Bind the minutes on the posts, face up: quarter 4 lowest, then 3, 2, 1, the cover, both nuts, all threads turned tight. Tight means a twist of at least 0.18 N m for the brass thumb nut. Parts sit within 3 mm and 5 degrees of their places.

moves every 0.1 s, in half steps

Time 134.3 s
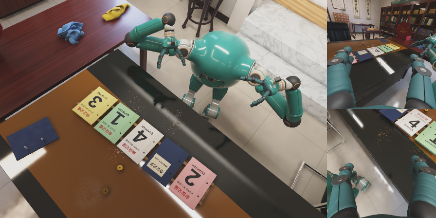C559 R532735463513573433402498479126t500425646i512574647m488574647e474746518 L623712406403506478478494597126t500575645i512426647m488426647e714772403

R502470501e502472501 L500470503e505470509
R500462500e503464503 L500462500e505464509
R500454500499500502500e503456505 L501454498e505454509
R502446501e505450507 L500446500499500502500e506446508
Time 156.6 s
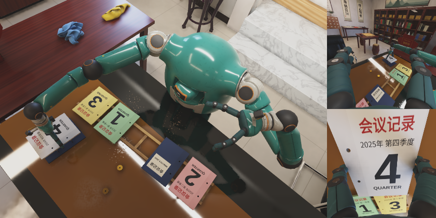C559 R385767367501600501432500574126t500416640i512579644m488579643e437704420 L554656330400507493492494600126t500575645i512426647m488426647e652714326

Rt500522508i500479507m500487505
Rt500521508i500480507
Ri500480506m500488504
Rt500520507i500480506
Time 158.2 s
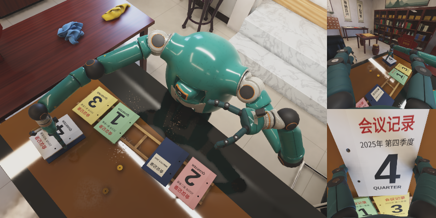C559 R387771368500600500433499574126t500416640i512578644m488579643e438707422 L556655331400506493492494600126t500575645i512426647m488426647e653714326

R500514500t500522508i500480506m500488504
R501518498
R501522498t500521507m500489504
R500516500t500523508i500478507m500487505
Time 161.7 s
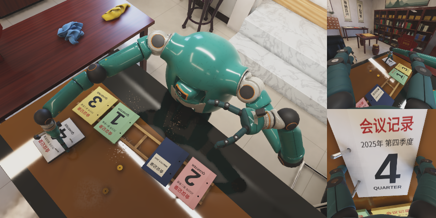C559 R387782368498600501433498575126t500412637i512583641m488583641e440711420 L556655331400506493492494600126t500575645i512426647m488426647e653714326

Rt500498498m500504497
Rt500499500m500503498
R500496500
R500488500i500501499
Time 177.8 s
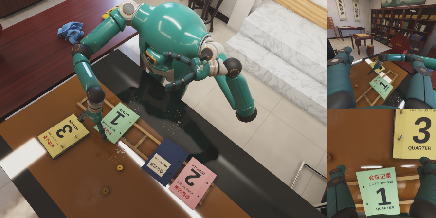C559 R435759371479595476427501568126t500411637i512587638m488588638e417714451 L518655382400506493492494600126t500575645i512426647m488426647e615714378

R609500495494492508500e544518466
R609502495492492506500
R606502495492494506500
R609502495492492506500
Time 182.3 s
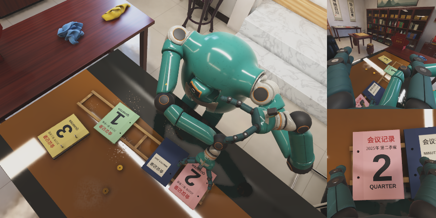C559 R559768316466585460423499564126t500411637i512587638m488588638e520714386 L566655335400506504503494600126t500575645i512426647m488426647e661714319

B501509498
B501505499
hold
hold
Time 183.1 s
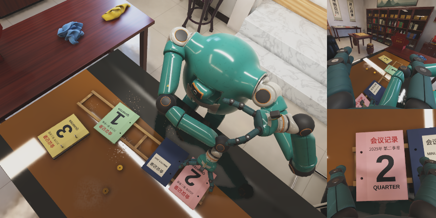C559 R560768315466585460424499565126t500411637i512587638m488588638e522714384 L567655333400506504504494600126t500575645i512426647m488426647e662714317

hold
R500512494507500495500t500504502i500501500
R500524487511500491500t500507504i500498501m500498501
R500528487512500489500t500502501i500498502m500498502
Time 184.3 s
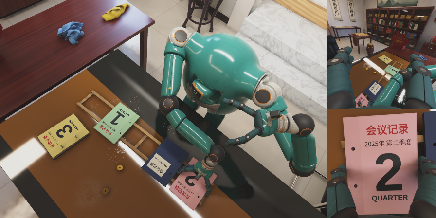C559 R560781312473591468424499565126t500415639i512585640m488586640e526718385 L567655333400506504504494600126t500575645i512426647m488426647e662714317

Rm500498501
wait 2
Rt500503503i500494504
R500500500m500499500
Rt500499499i500494504
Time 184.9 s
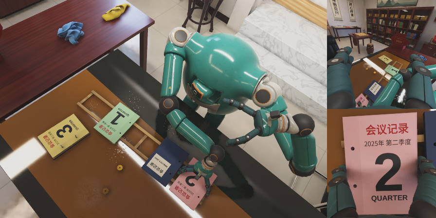C559 R560781312473591468424500565126t500415640i512583642m488585640e526719385 L567655333400506504504494600126t500575645i512426647m488426647e662714317

Rt500506503i500496502m500496502
Rt500516507i500489504m500489505
Rt500526510i500482506m500482507
R500498500t500528510i500479507m500480508
R500492500t500527509m500481507
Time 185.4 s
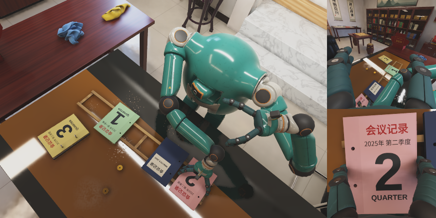C559 R560781312473591468424500565126t500417641i512581643m488582641e526718385 L567655333400506504504494600126t500575645i512426647m488426647e662714317

R500480500
R500468500
R493462502i500479507
R482462506
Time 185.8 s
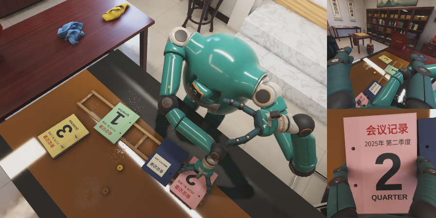C559 R559775313473591468424500565126t500418641i512581643m488582641e524716384 L567655333400506504504494600126t500575645i512426647m488426647e662714317

R462464515
R438466524
R415470530e413500526
R397474536501502498500
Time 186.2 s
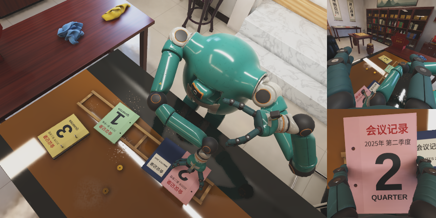C559 R547768317473591468424500565126t500418641i512581643m488582641e509714387 L567655333400506504504494600126t500575645i512426647m488426647e662714317

R384478541
R380480543502502501500
R380484543502502501500
R380486543500504500500
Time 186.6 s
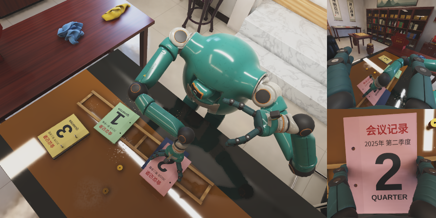C559 R521763326473591469425500566126t500418641i512581643m488582641e487712399 L567655333400506504504494600126t500575645i512426647m488426647e662714317

R380488543500504500500
R382488542
R379492542502504501500
R380492540
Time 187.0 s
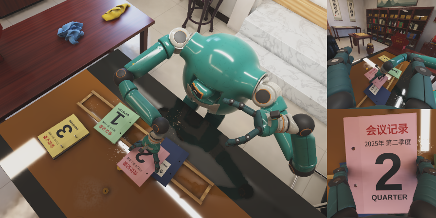C559 R494761336471591469426500568126t500418641i512581643m488582641e471709416 L567655333400506504504494600126t500575645i512426647m488426647e662714317

R382494542500504500500
R380496543
R377496543500504500500
R379496542
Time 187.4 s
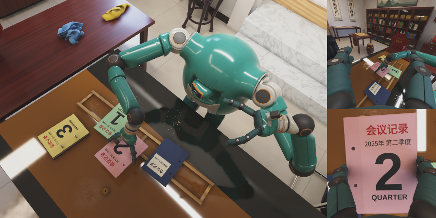C559 R467760345471591470428500569126t500418641i512581643m488582641e461706433 L567655333400506504504494600126t500575645i512426647m488426647e662714317

R380498540500502500500
R379502542500504500500
R379500542
R379502542499504502500
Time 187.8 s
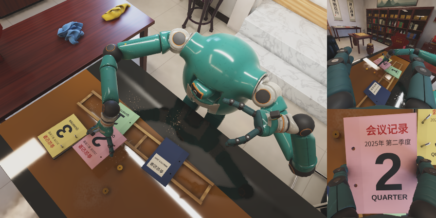C559 R441760355470591470429500570126t500418641i512581643m488582641e457703446 L567655333400506504504494600126t500575645i512426647m488426647e662714317

R379504542
R379508542
R381508539500502500500
R383512540
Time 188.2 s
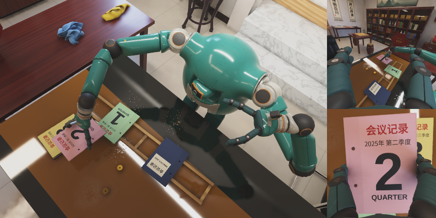C559 R414762364470591471430500572126t500418641i512581643m488582641e456702451 L567655333400506504504494600126t500575645i512426647m488426647e662714317

R397514536499502502500
R412518530
R432522522500502503500
R456524512
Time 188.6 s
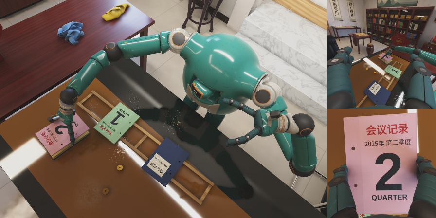C559 R394766372470591471431500572126t500418641i512581643m488582641e457704447 L567655333400506504504494600126t500575645i512426647m488426647e662714317

R476518506
R492508504
hold
hold
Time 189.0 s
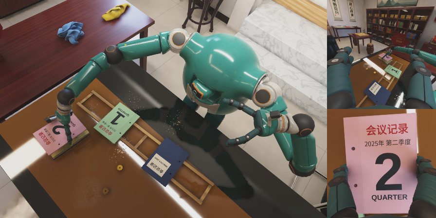C559 R391769373469591471431500573126t500418641i512581643m488582641e457706445 L567655333400506504504494600126t500575645i512426647m488426647e662714317

R502502504498500499500
R505504507
R503506505
R500508500t500525508m500480507
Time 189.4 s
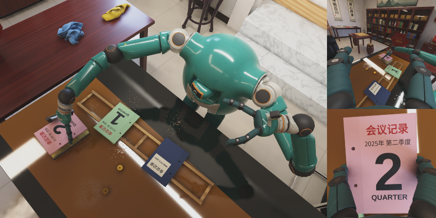C559 R392769374469591470431501573126t500418641i512581643m488582641e457706447 L567655333400506504504494600126t500575645i512426647m488426647e662714317

R498512496
R498512496
R501510498500498500500
R502512501
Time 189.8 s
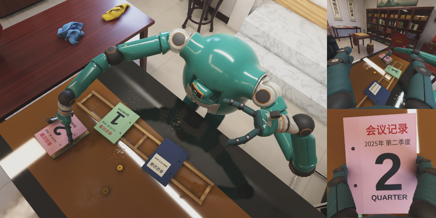C559 R392772373470591470431501572126t500417641i512580643m488581641e458707446 L567655333400506504504494600126t500575645i512426647m488426647e662714317

R500518500
R500522500
R500514500
R502506501
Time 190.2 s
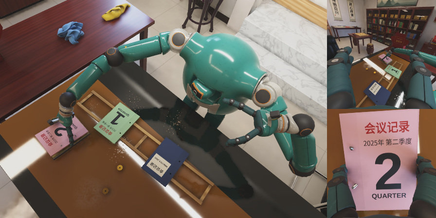C559 R392776373470590470431501572126t500417641i512580643m488581641e458709445 L567655333400506504504494600126t500575645i512426647m488426647e662714317

hold
hold
R494502495511496493500
R492500491517494489500
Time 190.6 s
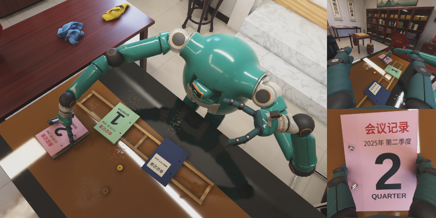C559 R391777373472592472430501571126t500417641i512580643m488581641e459709442 L567655333400506504504494600126t500575645i512426647m488426647e662714317

R496494489511494491500
R501496496
R502500501
R500504503
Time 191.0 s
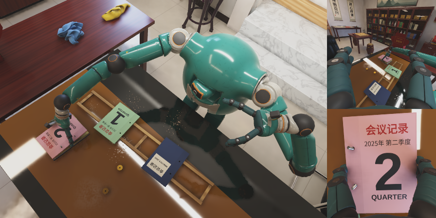C559 R391777372477594476428501570126t500417641i512580643m488581641e461708433 L567655333400506504504494600126t500575645i512426647m488426647e662714317

hold
hold
hold
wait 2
R500504500
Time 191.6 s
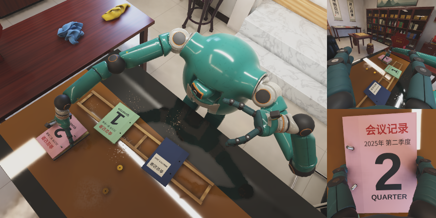C559 R391777372477594476428501570126t500417641i512580643m488581641e461709433 L567655333400506504504494600126t500575645i512426647m488426647e662714317

R500508500
R500512500
R500512500
R500508500
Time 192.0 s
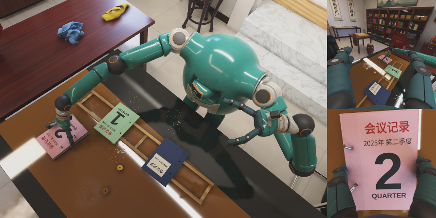C559 R391779372477594476428500570126t500417641i512581643m488581641e462710432 L567655333400506504504494600126t500575645i512426647m488426647e662714317

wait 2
R500506500t500519508i500485506m500486506
R500504500t500506503i500495502m500495502
Rt500499500i500501500m500501500
Rt500499499i500502499m500502499
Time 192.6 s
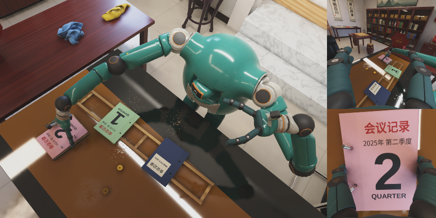C559 R391780372477594476428500570126t500414639i512582642m488583641e462710432 L567655333400506504504494600126t500575645i512426647m488426647e662714317

R500502500t500498498i500503498m500503498
Rt500497497i500503497m500503497
hold
R500498500500500500500t500497498i500503498m500501499
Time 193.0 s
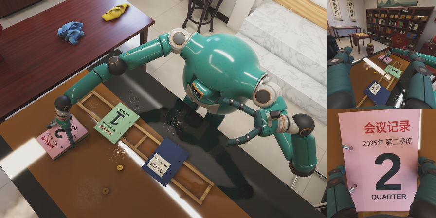C559 R391780372477594476428500570126t500412637i512585639m488586638e462710432 L567655333400506504504494600126t500575645i512426647m488426647e662714317

Rt500499500m500500501
R500494500i500502499m500501501
R500486500m500501500
R500474500
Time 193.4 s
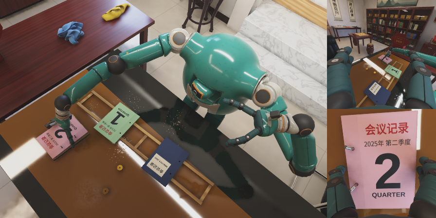C559 R391778372477594476428500570126t500411637i512587639m488587639e462709433 L567655333400506504504494600126t500575645i512426647m488426647e662714317

R502462501
R502454501
R502450501
R513458506
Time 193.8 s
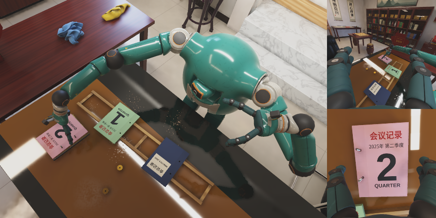C559 R392767372477594476428500570126t500411637i512587638m488587638e459705437 L567655333400506504504494600126t500575645i512426647m488426647e662714317

R529466512
R549478520500498500500
R568484525499496502500
R586490531497496500500
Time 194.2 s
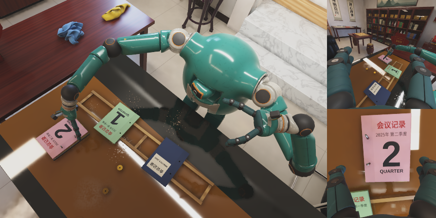C559 R403762377475594475427499569126t500411637i512587638m488587638e456701452 L567655333400506504504494600126t500575645i512426647m488426647e662714317

R600492534497494500500
R604496535497494500500
R605500533497494500500
R605504533497494500500
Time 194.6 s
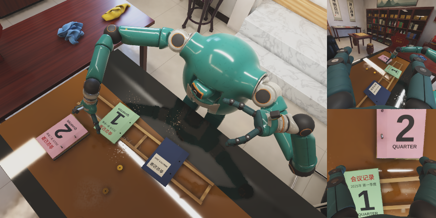C559 R425761384474593472425499566126t500411637i512587638m488587638e455696470 L567655333400506504504494600126t500575645i512426647m488426647e662714317

R602506534496494502500
R602510534496494502500
R602512534497494500500
R593516529497494500500
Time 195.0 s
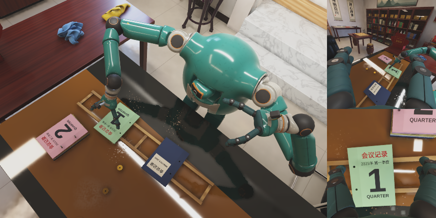C559 R447763391474591468422499562126t500411637i512587638m488587638e457693480 L567655333400506504504494600126t500575645i512426647m488426647e662714317

R580518523
R561522515
R539524507500498500500
R519518503
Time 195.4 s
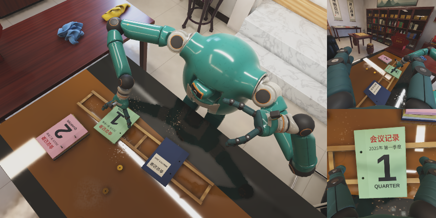C559 R459768394474591467421499561126t500411637i512587638m488587638e457695482 L567655333400506504504494600126t500575645i512426647m488426647e662714317

R506506500
hold
hold
R500512497t500501500
R498522496500498500500
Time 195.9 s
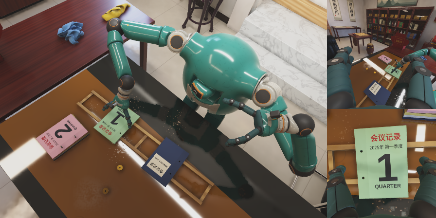C559 R459769393474591467421499561126t500411637i512587638m488587638e457696482 L567655333400506504504494600126t500575645i512426647m488426647e662714317

R498526496
R497526497
R498528499
R500528500
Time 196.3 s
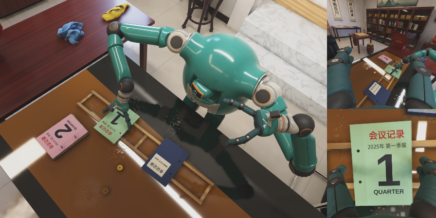C559 R459775393474591467420499560126t500412637i512587638m488587638e457700481 L567655333400506504504494600126t500575645i512426647m488426647e662714317

R500524500
R500520500
R500516500
R500512500
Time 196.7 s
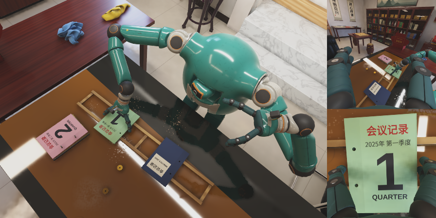C559 R459780393474591467420499560126t500412637i512587638m488587638e458703480 L567655333400506504504494600126t500575645i512426647m488426647e662714317

R500506500
hold
hold
Rt500506504i500492505m500492505
Rt500510507i500490507m500490507
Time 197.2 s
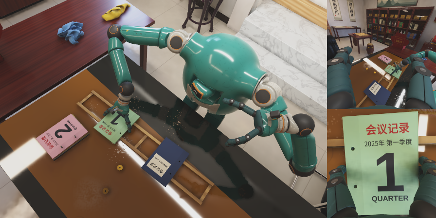C559 R459781393474591467420499560126t500415639i512584641m488585640e458703480 L567655333400506504504494600126t500575645i512426647m488426647e662714317

Rt500499499i500499500m500499500
Rt500504502i500497501m500496502
Rt500515505i500490503m500488504
Rt500522508i500483506m500483506
R500498500
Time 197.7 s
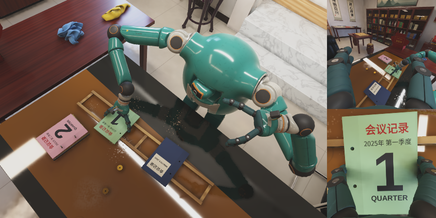C559 R459781393474591467420499560126t500417640i512581642m488582641e458703480 L567655333400506504504494600126t500575645i512426647m488426647e662714317

R500492500t500522508i500482507m500483507
R500480500
R498466499
R493462496
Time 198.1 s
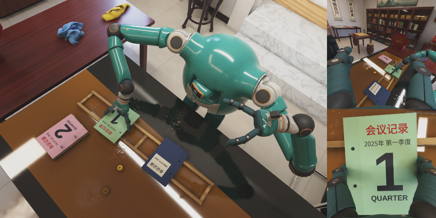C559 R459777393474591467420499561126t500417640i512580642m488582641e457701481 L567655333400506504504494600126t500575645i512426647m488426647e662714317

R482462493
R462466489500502500500
R437468481
R418472473500504500500
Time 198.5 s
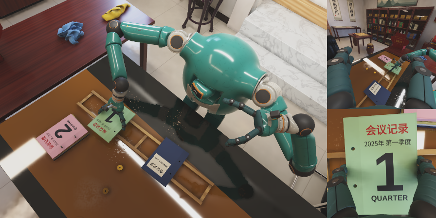C559 R450769390474591467421499561126t500418640i512581642m488582641e457697480 L567655333400506504504494600126t500575645i512426647m488426647e662714317

R408478470500506500500
R402482467500506500500
R399486468499506502500
R398488466499508502500e493510455
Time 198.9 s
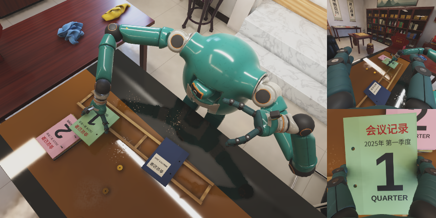C559 R429765383473591468424500565126t500418640i512581642m488582641e456698474 L567655333400506504504494600126t500575645i512426647m488426647e662714317

R398492466500508500500e496512449
R399494465499506502500e498516441
R399498465499506502500
R404504469499506502500
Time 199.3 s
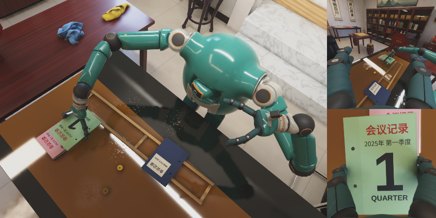C559 R407764376472591469427501568126t500418640i512581642m488582641e455702460 L567655333400506504504494600126t500575645i512426647m488426647e662714317

R414508472499506502500
R431512479
R453518484
R474516491500502503500
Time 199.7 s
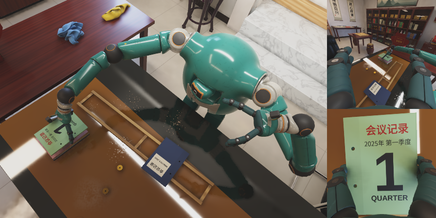C559 R392768372472591470429501570126t500418640i512581642m488582641e457705445 L567655333400506504504494600126t500575645i512426647m488426647e662714317

R490506497
R496500502
hold
Rt500521508i500481507
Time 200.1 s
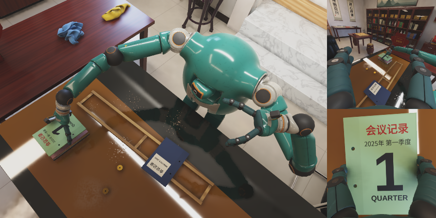C559 R391769372471591470429501571126t500418640i512581642m488582641e458706443 L567655333400506504504494600126t500575645i512426647m488426647e662714317

R502502501
R505504507497502500500
R504506508
R499508504
